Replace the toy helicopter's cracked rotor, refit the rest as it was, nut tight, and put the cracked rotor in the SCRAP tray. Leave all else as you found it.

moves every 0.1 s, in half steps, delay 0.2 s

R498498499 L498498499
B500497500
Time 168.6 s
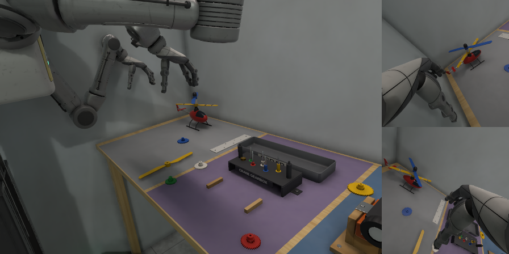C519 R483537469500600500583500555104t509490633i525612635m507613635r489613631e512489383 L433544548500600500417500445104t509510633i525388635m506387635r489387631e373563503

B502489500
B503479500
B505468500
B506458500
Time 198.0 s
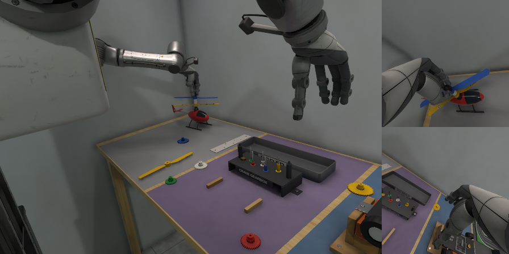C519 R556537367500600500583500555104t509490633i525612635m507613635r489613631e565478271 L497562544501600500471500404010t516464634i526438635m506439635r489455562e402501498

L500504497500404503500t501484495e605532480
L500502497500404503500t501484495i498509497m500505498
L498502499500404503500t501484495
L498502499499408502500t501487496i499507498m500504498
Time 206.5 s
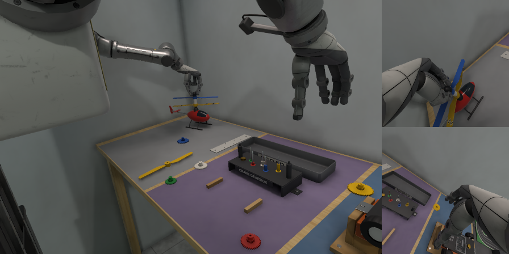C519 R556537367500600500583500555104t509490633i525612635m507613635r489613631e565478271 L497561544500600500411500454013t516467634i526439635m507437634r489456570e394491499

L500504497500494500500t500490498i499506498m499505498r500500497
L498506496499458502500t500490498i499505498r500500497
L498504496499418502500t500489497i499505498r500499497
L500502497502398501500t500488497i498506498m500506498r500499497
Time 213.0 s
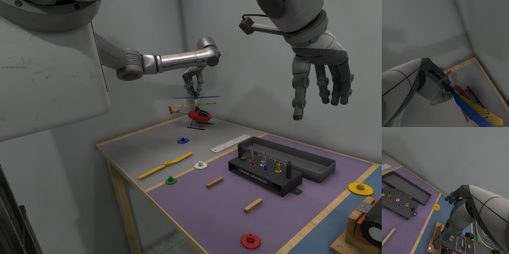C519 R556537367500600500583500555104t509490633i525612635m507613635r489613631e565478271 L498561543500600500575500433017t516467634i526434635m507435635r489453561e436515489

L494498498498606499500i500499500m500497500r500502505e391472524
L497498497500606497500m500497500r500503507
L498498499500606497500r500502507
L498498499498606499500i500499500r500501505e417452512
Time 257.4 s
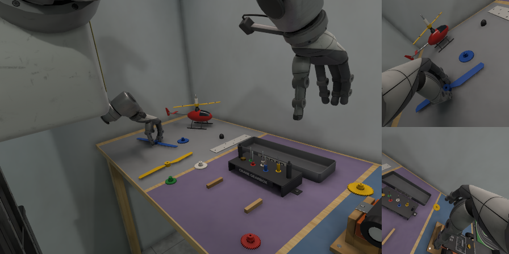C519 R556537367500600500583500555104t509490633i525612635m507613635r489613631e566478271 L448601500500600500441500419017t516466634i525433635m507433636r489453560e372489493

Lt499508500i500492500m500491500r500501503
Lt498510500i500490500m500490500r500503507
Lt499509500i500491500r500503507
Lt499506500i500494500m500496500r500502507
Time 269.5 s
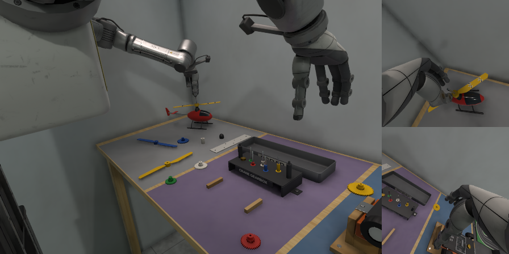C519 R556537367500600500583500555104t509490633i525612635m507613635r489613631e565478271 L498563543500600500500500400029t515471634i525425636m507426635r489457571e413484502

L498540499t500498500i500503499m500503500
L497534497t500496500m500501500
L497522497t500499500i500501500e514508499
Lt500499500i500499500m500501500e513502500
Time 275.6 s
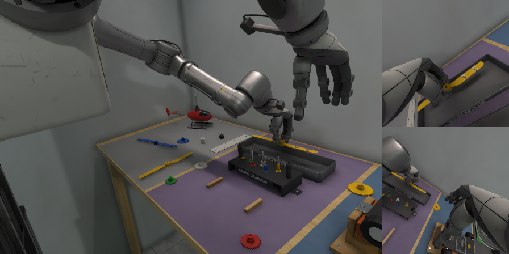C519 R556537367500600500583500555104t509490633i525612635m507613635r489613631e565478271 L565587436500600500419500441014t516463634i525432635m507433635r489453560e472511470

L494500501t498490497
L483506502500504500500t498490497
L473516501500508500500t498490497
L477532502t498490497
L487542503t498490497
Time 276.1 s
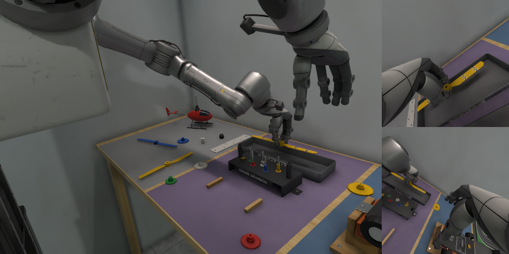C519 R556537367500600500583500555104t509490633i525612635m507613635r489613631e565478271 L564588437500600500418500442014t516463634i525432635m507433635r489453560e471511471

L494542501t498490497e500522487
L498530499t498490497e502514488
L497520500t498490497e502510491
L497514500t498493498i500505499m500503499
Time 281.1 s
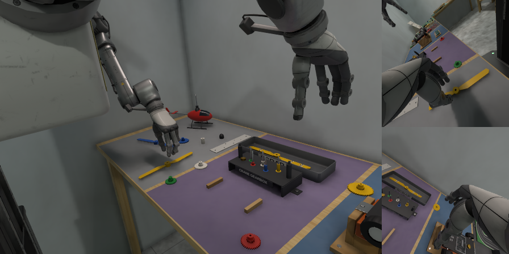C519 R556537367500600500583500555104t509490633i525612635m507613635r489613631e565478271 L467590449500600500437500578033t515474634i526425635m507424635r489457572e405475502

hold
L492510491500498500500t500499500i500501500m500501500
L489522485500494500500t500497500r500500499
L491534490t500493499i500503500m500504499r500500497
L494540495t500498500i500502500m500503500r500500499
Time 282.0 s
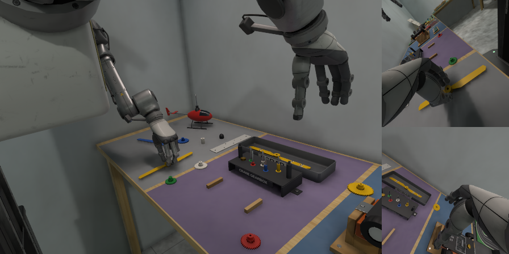C519 R556537367500600500583500555104t509490633i525612635m507613635r489613631e565478271 L466600447500600500435500576026t515470634i526428635m507428635r489457571e403486501

Lt500494499i499503500m500503500r500500497
Lt500494499
Lt500492498i500505499m500505499r500500497
Lt500494498i500504499r500500497
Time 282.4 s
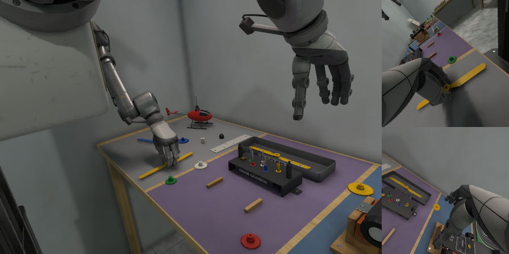C519 R556537367500600500583500555104t509490633i525612635m507613635r489613631e565478271 L466601447500600500435500576021t516467634i525429635m507430635r489456569e403488501

Lt500494498i500504499r500500497
Lt500494498i499504499m500503499r500499497
Lt500494499r500499497
Lt500494499r500499497
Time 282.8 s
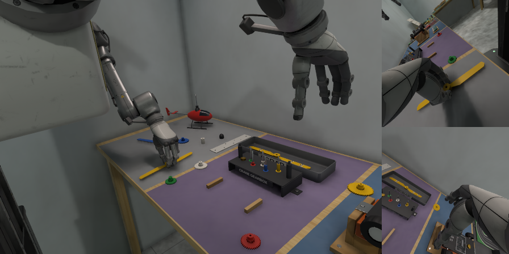C519 R556537367500600500583500555104t509490633i525612635m507613635r489613631e565478271 L466601447500600500435500576015t516463633i525431635m507432635r489456565e403488501

Lt500493499m499504499
Lt500493498i500504499r500499498
L498494499t500493498i500505499
L498476499t500494498m500503499r500499499
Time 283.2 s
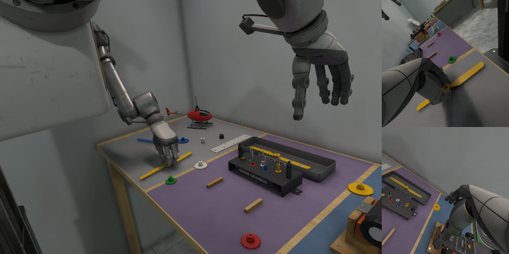C519 R556537367500600500583500555104t509490633i525612635m507613635r489613631e565478271 L466601447500600500435500576015t516463633i525432635m507433635r489455562e403488501

L499456502500498500500t500496499i500503500
L506436518500484500500t500496499m500502499
L514426540500466500500t500495498
L520428561500450500500t500494499i499504499m500503499
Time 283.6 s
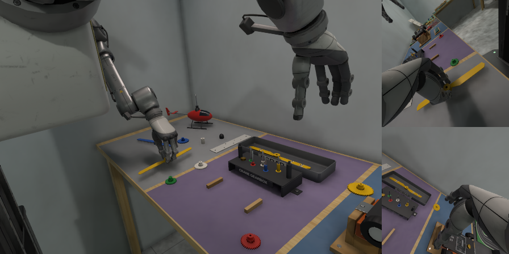C519 R556537367500600500583500555104t509490633i525612635m507613635r489613631e565478271 L466597447500600500435500576015t516464633i526432635m506433635r489454560e402483502

L524434574500440500500t500493498
L527438583500436500500t500492498i499505499m500504499e442480485
L529440587501436498500t500491498e455478489
L531442588501434498500t500491497e468484489
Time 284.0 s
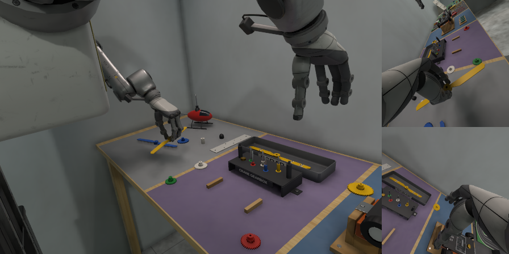C519 R556537367500600500583500555104t509490633i525612635m507613635r489613631e565478271 L471580461499600499410500545015t516464633i525432635m506433635r489454560e389475500

L531444588501430498500t500491497i499506498m500505498
L530448590503430500500t500491497
L531450591503430500500t500491497
L531454594503430500500t500490498
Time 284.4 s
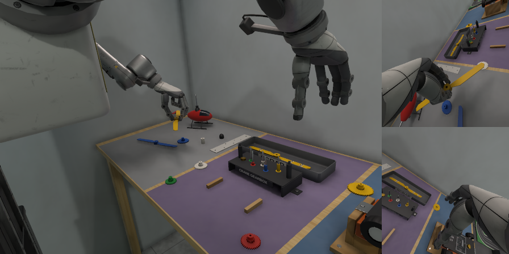C519 R556537367500600500583500555104t509490633i525612635m507613635r489613631e565478271 L477568481500600499400500496014t516463633i525432635m506434635r489454560e380470497

L533458595503430500500t500490498m500504499
L534464596503430500500t500490498
L535470599503430500500t500490497
L535480599503430500500t500490496e560518516
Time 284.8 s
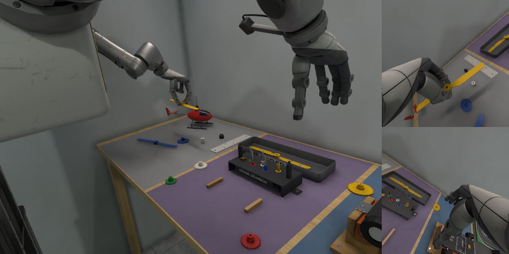C519 R556537367500600500583500555104t509490633i525612635m507613635r489613631e565478271 L484559501500600499415499447014t516464634i525433635m507434635r489454560e382469498

L536486600503430500500t500490496e571520518
L536492603502432501500t500490497
L535498599503434503500t500490497
L531500585504438501500t500490497
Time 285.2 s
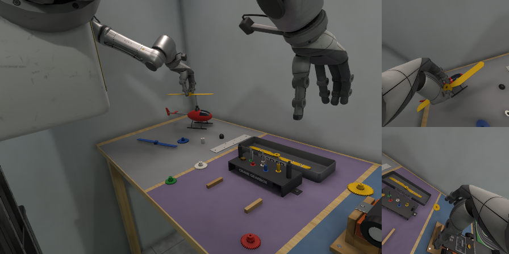C519 R556537367500600500583500555104t509490633i525612635m507613635r489613631e565478271 L492555523501600499453499412014t516463633i525432635m507434635r489454560e393471501

L525504567504448501500t500490497
L517512542503470500500t500490497
L509518520t500490497
L501512506502498501500t500492498
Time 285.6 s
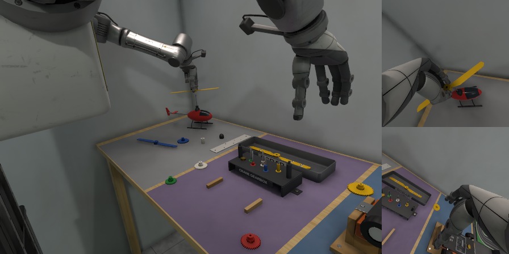C519 R556537367500600500583500555104t509490633i525612635m507613635r489613631e565478271 L498556541500600499492499400014t516463633i525432635m507434635r489454560e408477502

Lt500493498i499505499m500503499
L500500497503500500500t500494498
Lt500493498i500504499
Lt500493498
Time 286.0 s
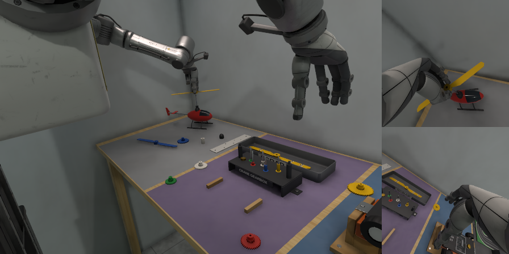C519 R556537367500600500583500555104t509490633i525612635m507613635r489613631e565478271 L498558543500600499494499400015t516464634i525432635m507434635r489454560e411480502

Lt500493498
L499496502t500493498
L499496504t500493498i499504499
Lt500493498
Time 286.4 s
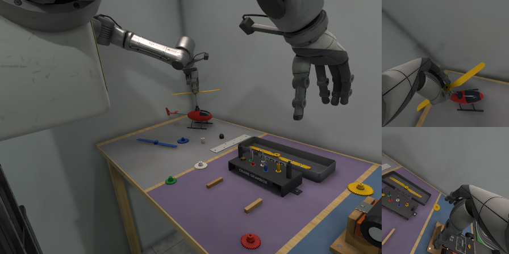C519 R556537367500600500583500555104t509490633i525612635m507613635r489613631e565478271 L498558543500600500494500400015t516464634i526433635m507434635r489454560e411480502

Lt500493498
Lt500493498
Lt500493498
L498498499t500493498
L498502499t500493498
L497506497t500493498
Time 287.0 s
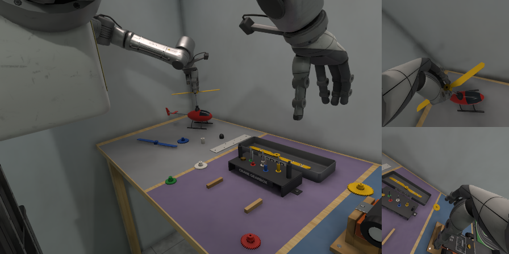C519 R556537367500600500583500555104t509490633i525612635m507613635r489613631e565478271 L498558543500600500494500400015t516464634i525433635m507434635r489454560e411480502

L497508497t500493498
L498508499t500493498
L498504499
hold
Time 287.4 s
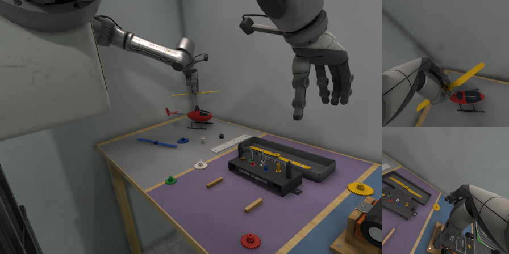C519 R556537367500600500583500555104t509490633i525612635m507613635r489613631e565478271 L498560543500600500494500400015t516464634i525433635m507434635r489454560e411481502

hold
hold
hold
L500496497
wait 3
L498516499e511506499
L498534499
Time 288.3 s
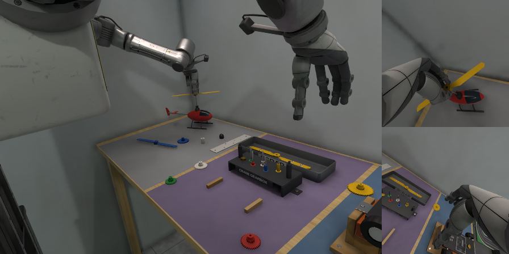C519 R556537367500600500583500555104t509490633i525612635m507613635r489613631e565478271 L498560543500600500494500400015t516464634i525433635m507434635r489454560e412481502

L498546499
L497548497
L498540496
L498528499500500500500t500495499i499503499m500502499
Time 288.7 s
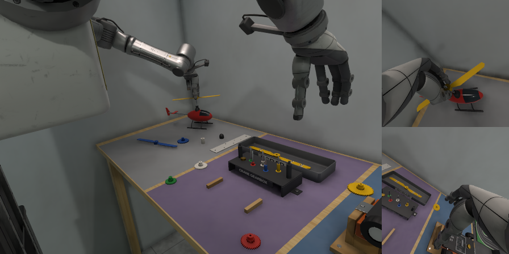C519 R556537367500600500583500555104t509490633i525612635m507613635r489613631e565478271 L498567543500600500494500400015t516464634i525433635m507434635r489454560e413484502

L500516497t500498500i500501500m500501500
Lt500501500i500499500m500499500
hold
Lt500501500i500499500m500499500
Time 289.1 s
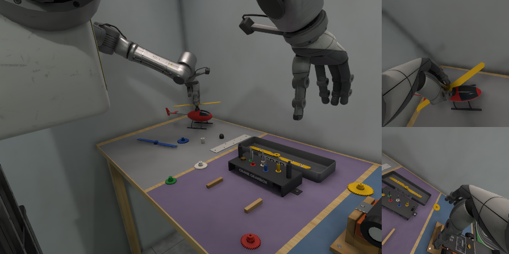C519 R556537367500600500583500555104t509490633i525612635m507613635r489613631e565478271 L498574543500600500494500400016t516464634i525432636m507433635r489454560e414489501

Li500499500m500499500
Lt500503500i500497500m500497500
Lt499507500i500494500m500493500r500501503
Lr500502506
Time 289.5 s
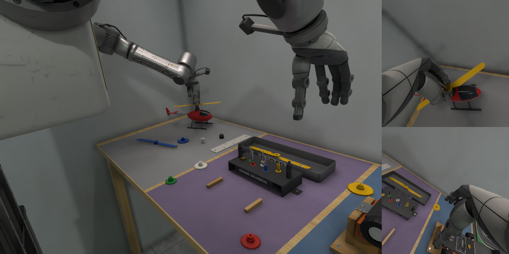C519 R556537367500600500583500555104t509490633i525612635m507613635r489613631e565478271 L498574543500600500494500400018t516466634i525431636m507432636r489454560e414489501

Lt499505500r500503507
Lr500501506
L497492497t500499500i500501500m500501500r500500505
L497472497t500499500r500500503
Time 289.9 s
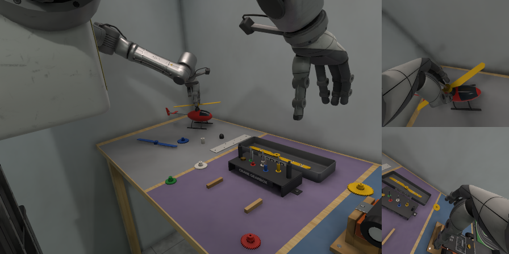C519 R556537367500600500583500555104t509490633i525612635m507613635r489613631e565478271 L498574543500600500494500400031t515472634i525425636m507425636r489456565e414489501

L498450499
L500428497r500500501e495458506
L499418486e495452506
L501432452
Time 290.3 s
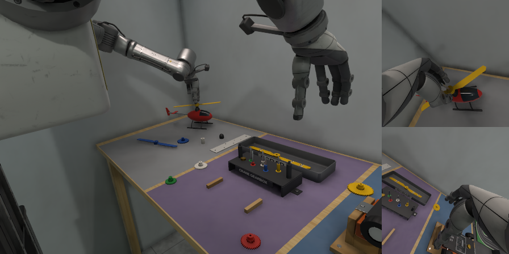C519 R556537367500600500583500555104t509490633i525612635m507613635r489613631e565478271 L498570543500600500494500400030t515472634i525426636m507426636r489456571e413486502

L504460420
L505496400
L506520393
L504536392e525528498
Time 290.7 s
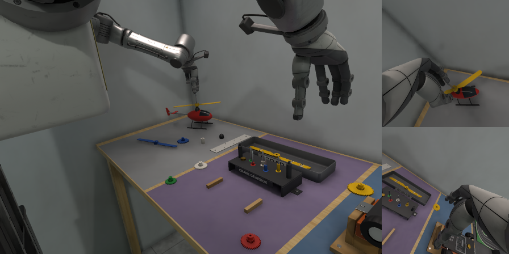C519 R556537367500600500583500555104t509490633i525612635m507613635r489613631e565478271 L499555534500600500494500400030t515472634i525426636m507426636r489456571e410478502

L504542394e529536496
L504548394e534542494
L505552397
L504560402
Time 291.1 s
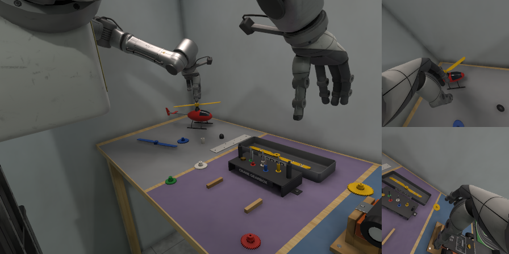C519 R556537367500600500583500555104t509490633i525612635m507613635r489613631e565478271 L500560515500600501494501400030t515472634i525426636m507426636r489456571e414484502

L502566413
L500576440e531560482
L501578467e525552482
L499566486e516542484
